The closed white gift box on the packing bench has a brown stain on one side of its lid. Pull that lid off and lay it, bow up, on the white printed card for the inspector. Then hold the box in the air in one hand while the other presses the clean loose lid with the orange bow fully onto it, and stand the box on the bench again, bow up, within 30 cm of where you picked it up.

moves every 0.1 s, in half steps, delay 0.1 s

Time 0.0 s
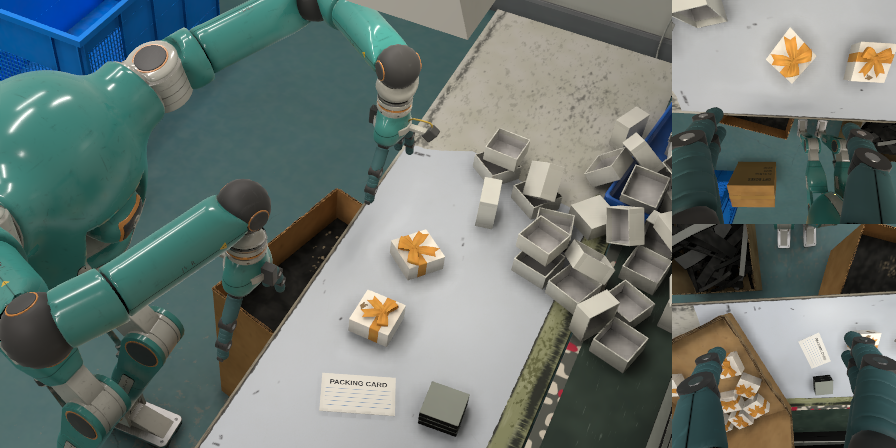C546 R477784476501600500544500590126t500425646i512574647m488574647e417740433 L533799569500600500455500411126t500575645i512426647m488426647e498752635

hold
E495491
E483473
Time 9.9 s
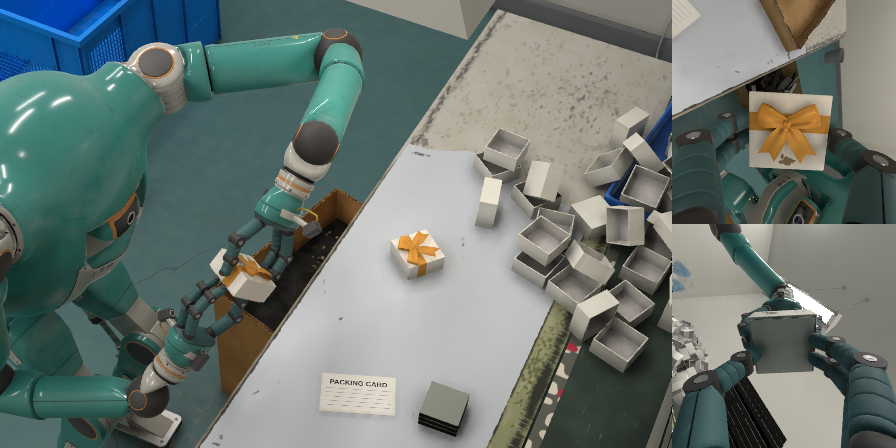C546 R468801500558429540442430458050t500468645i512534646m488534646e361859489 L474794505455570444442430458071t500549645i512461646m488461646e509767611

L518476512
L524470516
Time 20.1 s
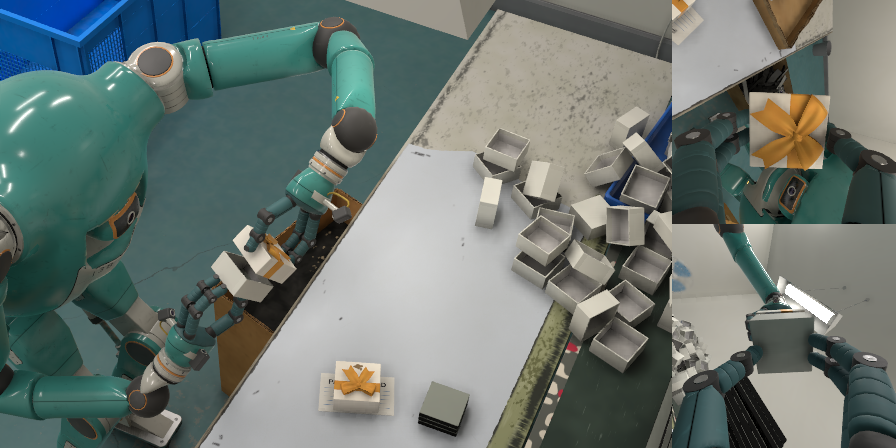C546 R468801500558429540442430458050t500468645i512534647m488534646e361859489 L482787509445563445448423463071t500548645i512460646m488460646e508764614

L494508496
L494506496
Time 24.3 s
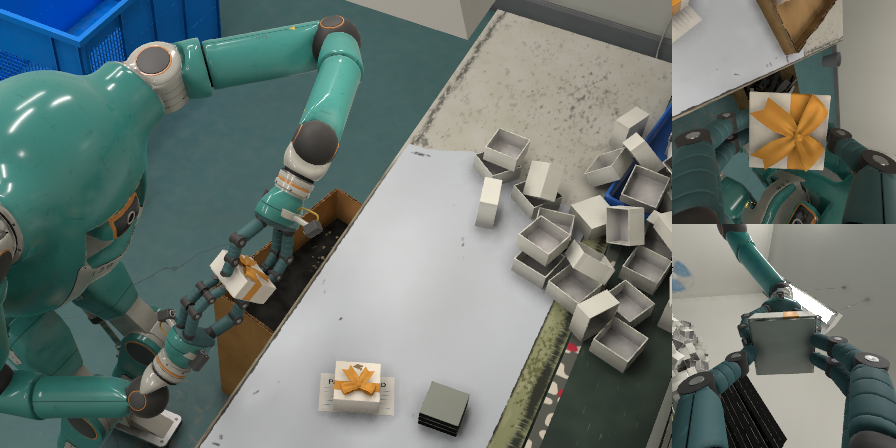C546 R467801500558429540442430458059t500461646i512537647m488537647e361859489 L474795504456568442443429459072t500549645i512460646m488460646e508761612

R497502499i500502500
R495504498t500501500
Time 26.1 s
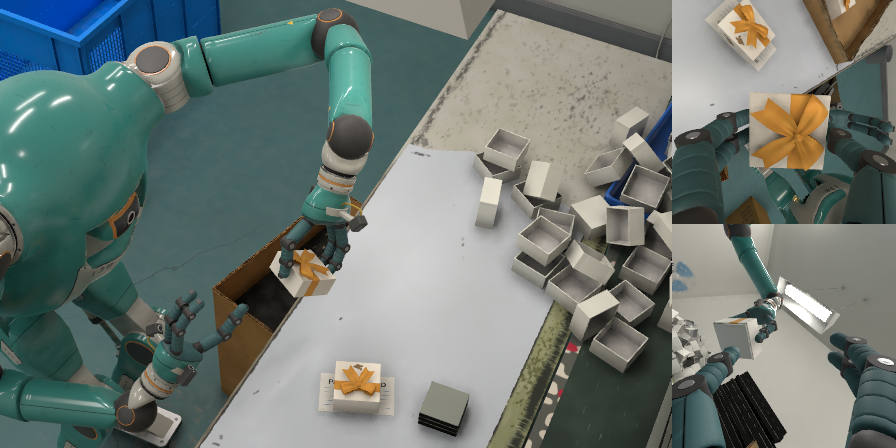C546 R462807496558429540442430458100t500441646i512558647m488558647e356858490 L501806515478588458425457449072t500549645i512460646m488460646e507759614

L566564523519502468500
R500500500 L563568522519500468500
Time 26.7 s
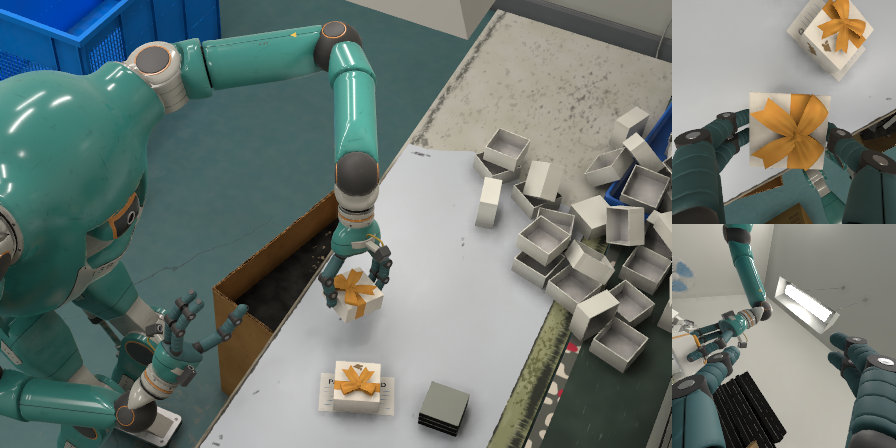C546 R462807496558429540442430458100t500441646i512558647m488558647e356858490 L521829522509597478416495445072t500549645i512460646m488460646e508763608

L523556508505500491500e504518488
Re501500508 L510540502e502518495
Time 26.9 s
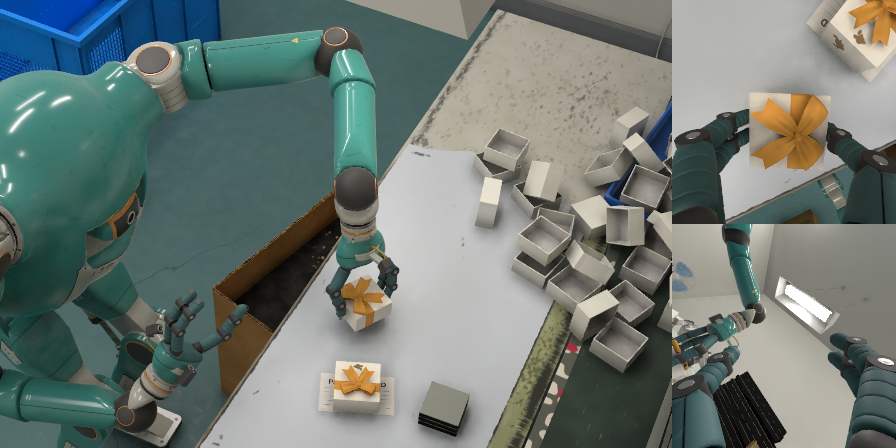C546 R462807496558429540442430458100t500441646i512558647m488558647e356859490 L524835522512597481416500445072t500549645i512460646m488460646e509765607

L503530501
L500516500
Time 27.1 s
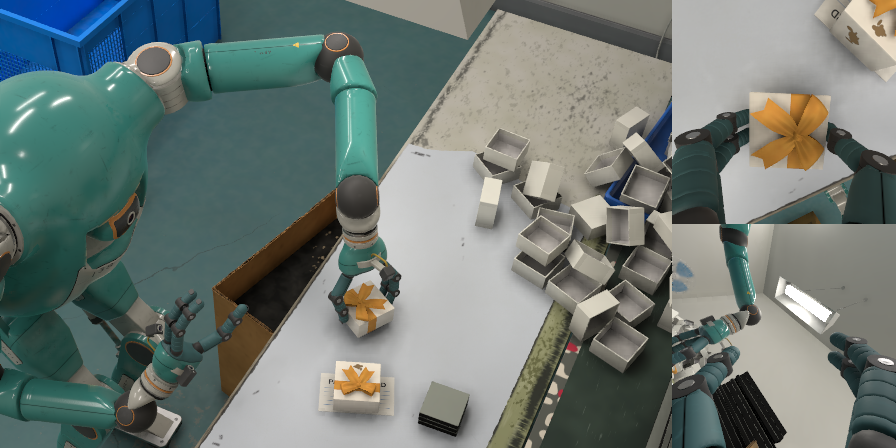C546 R462807496558429540442430458100t500441646i512558647m488558647e356858491 L525838522512597480416500445072t500549645i512460646m488460646e509766607

hold
hold
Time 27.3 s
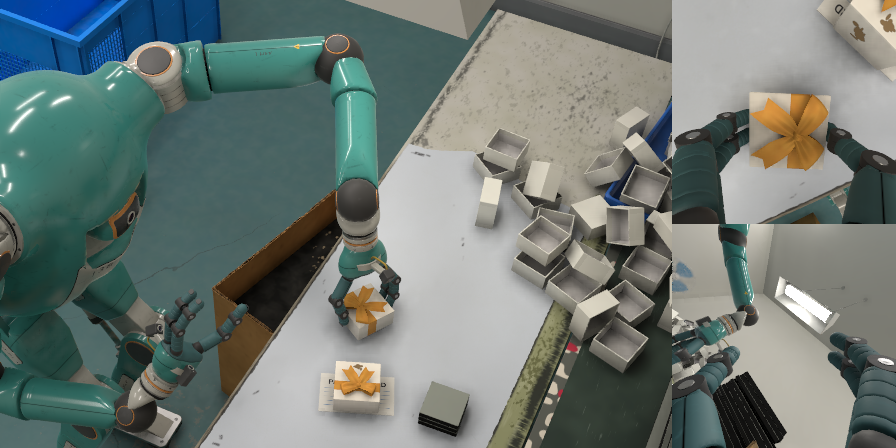C546 R462807496558429540442430458100t500441646i512558647m488558647e356858491 L525839523512597481416500445072t500549645i512460646m488460646e509767607

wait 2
L499498498t500491500i500508500m500507500
L497498497t500497500i500503500m500502500
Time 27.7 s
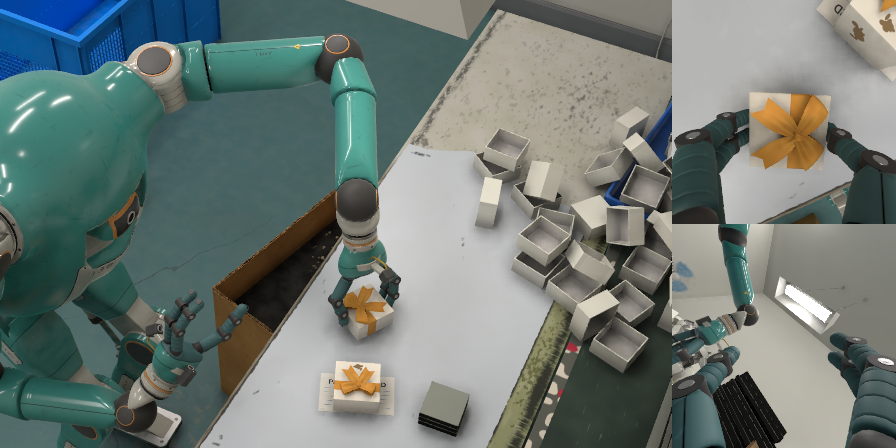C546 R462807496558429540442430458100t500441646i512558647m488558647e356858491 L525839522512597480416500445072t500549645i512460646m488460646e509767607

L497498497t500501500i500499500m500499500
L497494499t500502500i500498500m500498500
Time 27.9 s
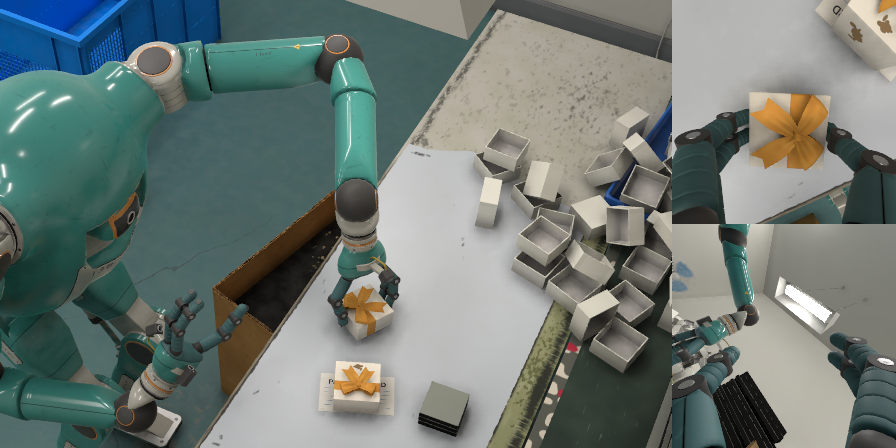C546 R462807496558429540442430458100t500441646i512558647m488558647e356858491 L524839522512597480416500445074t500550645i512459647m488459647e509767607

L497472499t500503500i500497500m500497500
L500446500t500504500i500496500m500496500
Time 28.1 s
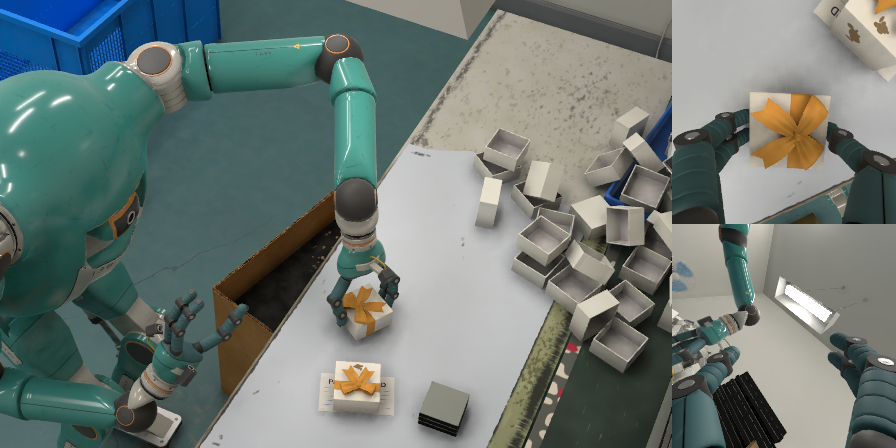C546 R462807496558429540442430458100t500441646i512558647m488558647e356858491 L524837522512597480416499445076t500551645i512458647m488458647e509766607

L498424501t500511500i500486500m500486500
L492412501t500513500i500481500m500481500
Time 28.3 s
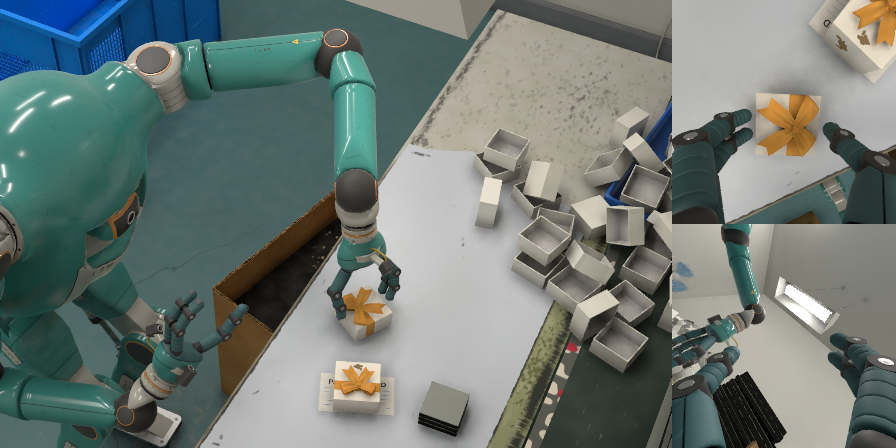C546 R462807496558429540442430458100t500441646i512558647m488558647e356858491 L524829522512597480416500445085t500555645i512454647m488454647e508762608

L478410505t500508500
L466416507e489456511
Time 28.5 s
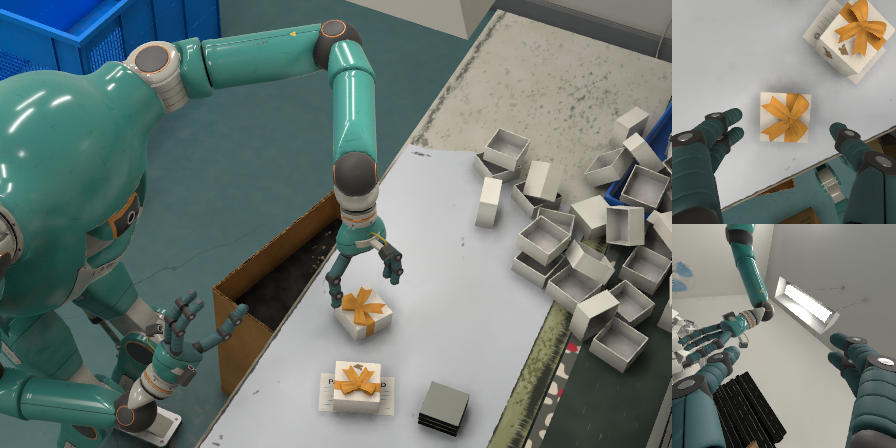C546 R462807496558429540442430458100t500441646i512558647m488558647e356858491 L522819522512597480416500445105t500563645i512441647m488441647e508758609

L465436510e490464513
L469456509e492474508
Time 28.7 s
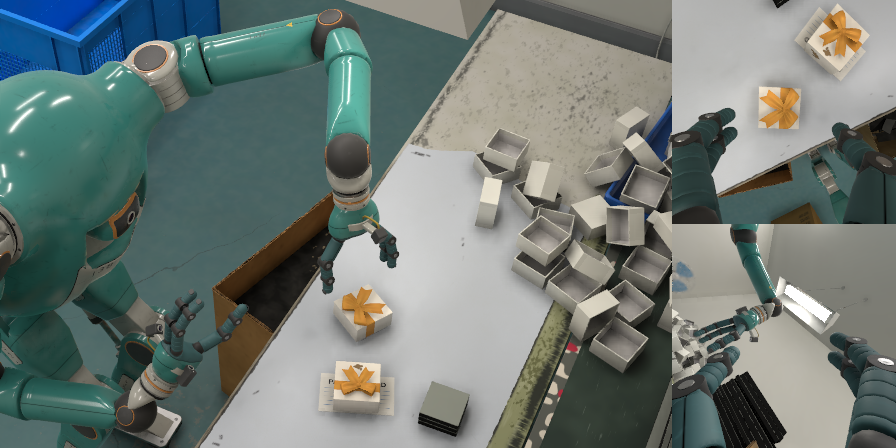C546 R462807496558429540442430458100t500441646i512558647m488558647e356858491 L518811524513597480416500445107t500563645i512438647m488438647e506754610

L483480505
hold
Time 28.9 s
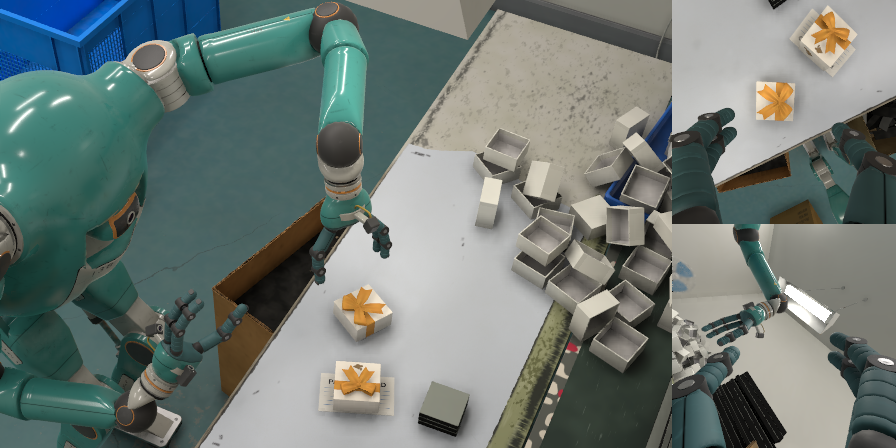C546 R462807496558429540442430458100t500441646i512558647m488558647e356858491 L516809524513597480416500445108t500563645i512438647m488438647e506752611

L500500500
hold
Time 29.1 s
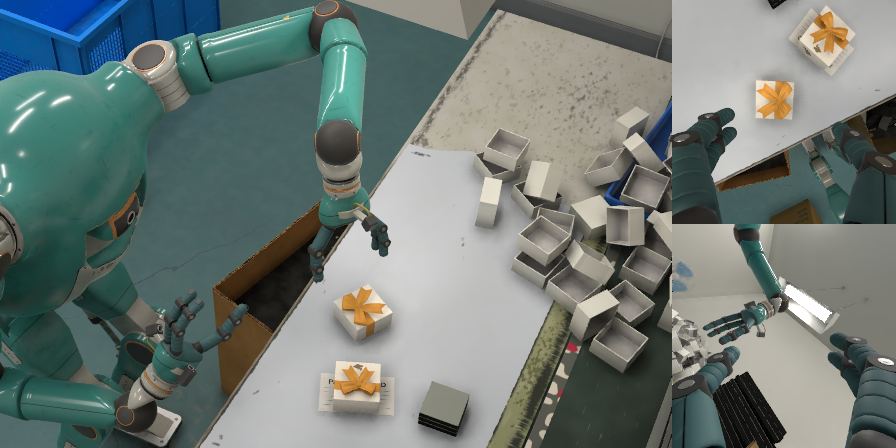C546 R462807496558429540442430458100t500441646i512558647m488558647e356858491 L516809524512597480416500445108t500563645i512438647m488438647e506752611

hold
hold
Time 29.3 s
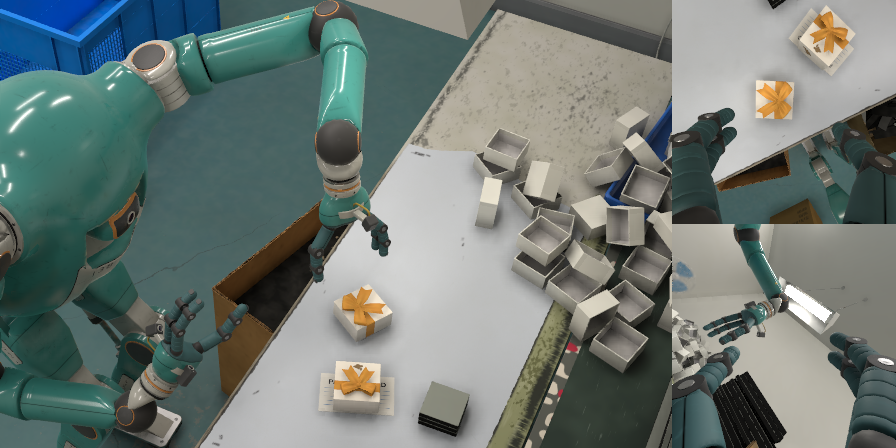C546 R462807496558429540442430458100t500441646i512558647m488558647e356858491 L516809524512597480416500445108t500563645i512438647m488438647e506752611

hold
hold
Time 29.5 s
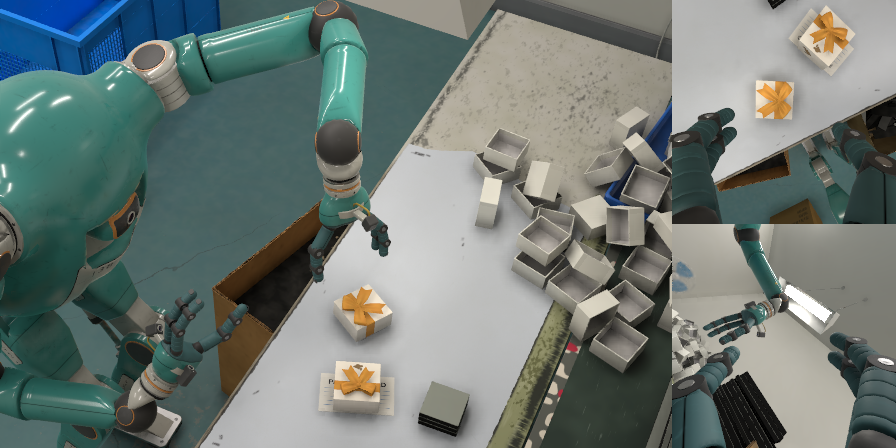C546 R462807496558429540442430458100t500441646i512558647m488558647e356858491 L516809524512597480416500445108t500563645i512438647m488438647e506752611

hold
hold
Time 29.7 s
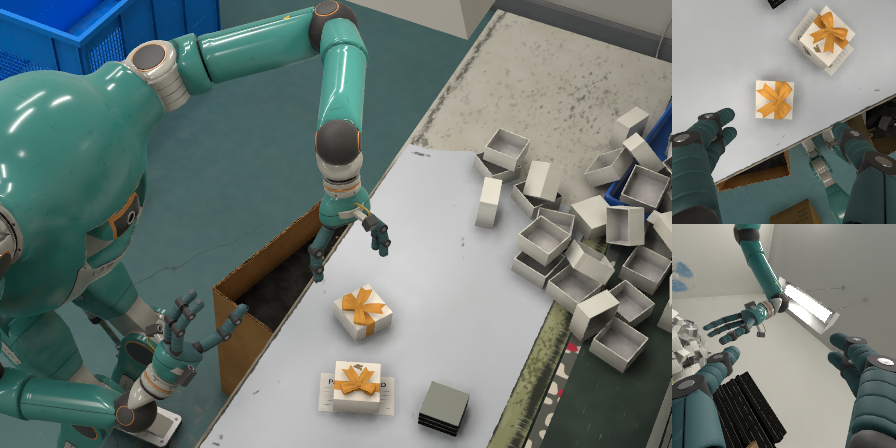C546 R462807496558429540442430458100t500441646i512558647m488558647e356858491 L516809524512597480416500445108t500563645i512438647m488438647e506752611

done
